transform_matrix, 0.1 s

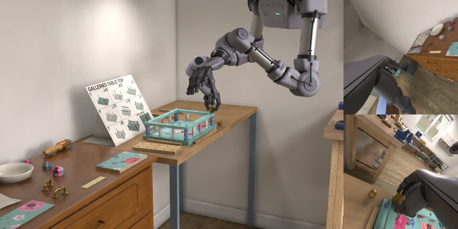R 222 -368 109, 0 0 -100, -63 78 0, 28, tips 14 25 124, 22 68 126, 5 68 126, -11 40 66, -27 37 60. L 466 288 315, 12 34 -93, -88 -40 -26, 96, tips 15 12 123, 26 -105 124, 5 -106 125, -16 -106 122, -40 -102 103. Base. Camera 910 1766 604, -21 -95 -23, -98 22 -1
right matrix: -0.777 -0.629 0.001 0.222 -0.629 0.777 0.005 -0.368 -0.004 0.003 -1.000 0.109; gripper: 0.028; thumb: 0.014 0.025 0.124; index: 0.022 0.068 0.126; middle: 0.005 0.068 0.126; ring: -0.011 0.040 0.066; little: -0.027 0.037 0.060
left matrix: 0.463 -0.878 0.120 0.466 -0.851 -0.403 0.336 0.288 -0.246 -0.257 -0.934 0.315; gripper: 0.096; thumb: 0.015 0.012 0.123; index: 0.026 -0.105 0.124; middle: 0.005 -0.106 0.125; ring: -0.016 -0.106 0.122; little: -0.040 -0.102 0.103
base: 0.000 0.000 0.000

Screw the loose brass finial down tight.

right matrix: -0.777 -0.629 0.000 0.222 -0.629 0.777 0.005 -0.368 -0.003 0.003 -1.000 0.109; gripper: 0.020; thumb: 0.015 0.029 0.124; index: 0.021 0.062 0.125; middle: 0.005 0.062 0.125; ring: -0.012 0.040 0.065
left matrix: 0.463 -0.878 0.120 0.466 -0.851 -0.403 0.336 0.288 -0.247 -0.257 -0.934 0.316
